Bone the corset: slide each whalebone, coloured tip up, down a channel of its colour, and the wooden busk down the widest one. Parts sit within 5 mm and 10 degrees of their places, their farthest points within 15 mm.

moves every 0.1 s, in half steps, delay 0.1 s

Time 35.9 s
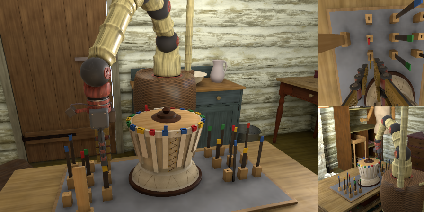C518 R457593402500600500478500597013e483458480

R501508504
hold
R501500504
hold
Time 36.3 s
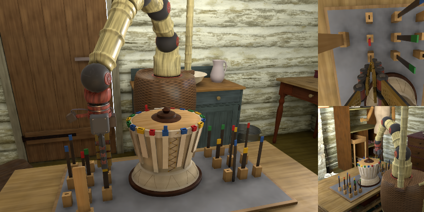C518 R457596401500600501478499597002e483460479

hold
R501498504
R501496504
R501484504
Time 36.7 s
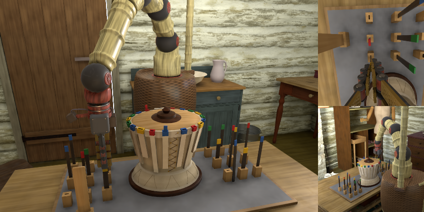C518 R457596401500600501478500597002e483460478

R499468504
R500450502
R501440504
R504426503500502500500
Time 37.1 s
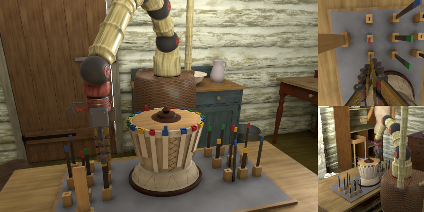C518 R457590402500600500478500597002e483457480

R506410503500506498500
R511398504503514496500
R519392507507526495500
R525388506509532495500
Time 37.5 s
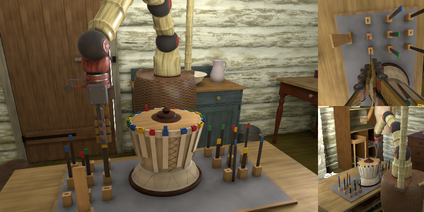C518 R459572402502600501485499599002e485447485

R528388505509534495500
R529390507509534495500
R527388507509534495500
R527388507511534496500
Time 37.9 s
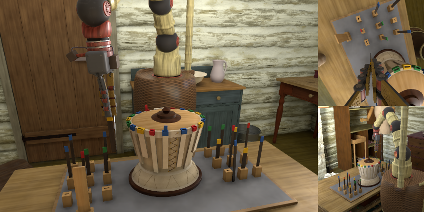C518 R464549403505600506509494599002e489438490

R527388507511534496500
R537402511511534498500
R550422517511534498500
R565456524511532498500
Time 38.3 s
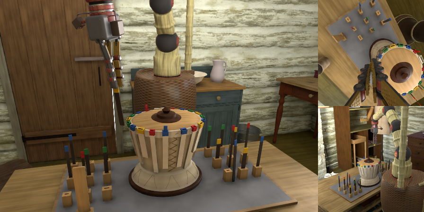C518 R471529404509599511533487594002e491431494

R572488527509528497500
R559514525507520497500
R532524516504510499500
R511520508
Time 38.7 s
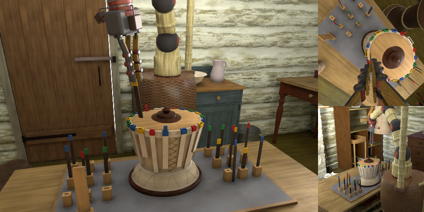C518 R483527409512598514548482586002e496427497

R501510504
hold
hold
hold
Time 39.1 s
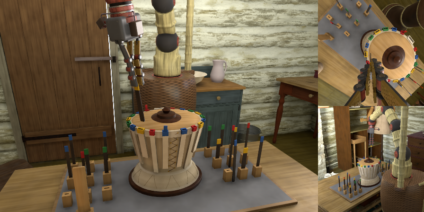C518 R484530409513598515549481585002e497428496

hold
hold
R498500500
R496502497
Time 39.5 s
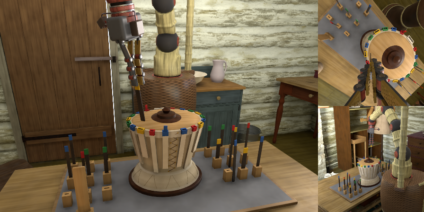C518 R484530409513598515548481585002e497428496

R496502497
R498502498
R498502498498500500500
R499502496
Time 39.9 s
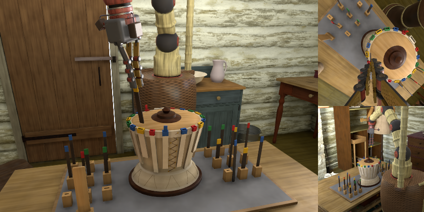C518 R483531407513598515548481585002e496429495

R497502495
R497504495
R496504497
R498504498
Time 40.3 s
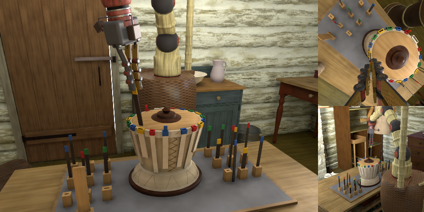C518 R482533406513598514548481585002e496431494

R498504498
R500506500
R502506502
R503506505
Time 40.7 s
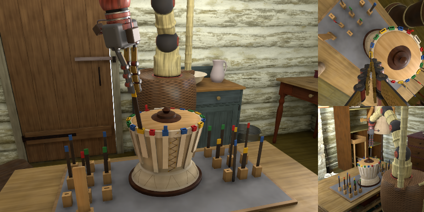C518 R482534405513598514548481585002e495432492

R503506505
R501506506
R501508506
R501508506
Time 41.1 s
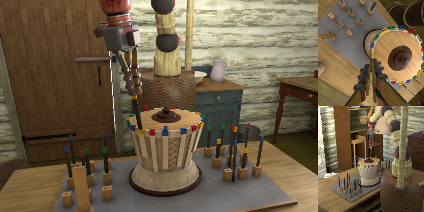C518 R482536405513598514548482586002e495432492

hold
hold
hold
R505512507
R506528509
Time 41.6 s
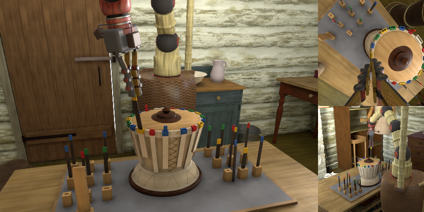C518 R482537405513598514548481586002e495433492

R510552514
R511570516
R513582517
R511582516
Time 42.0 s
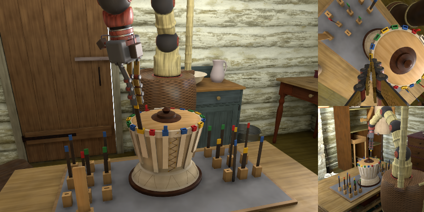C518 R483546406513598514548482586002e496435491

R511570516
R510554514
R506534511
R505520509
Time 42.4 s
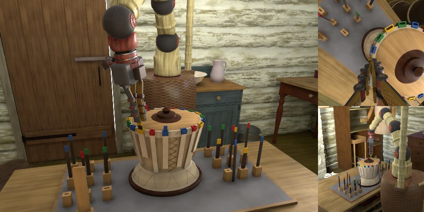C518 R485560408513598514548481585002e496439488

R503510509
R503508509
R503506507
hold
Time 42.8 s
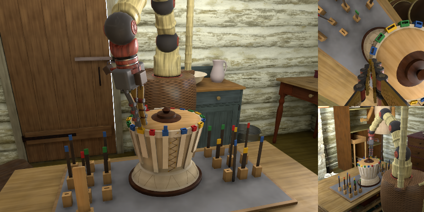C518 R485562409513598514548482586002e495440487

hold
R503506507500500500511
R503504507
hold
R503502507
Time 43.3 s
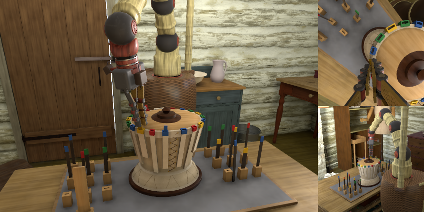C518 R485562408513598514548482586002e496440487

hold
R501492504500500500514
R498480502
R496466499
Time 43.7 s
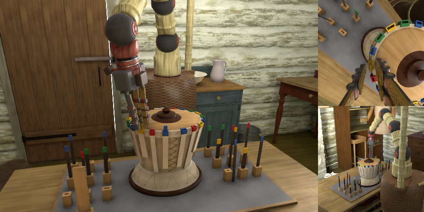C518 R486563409513598514548481585022e496440487

R494454499
R492450501498496500500
R478464508496490499500
R462484520494482501500
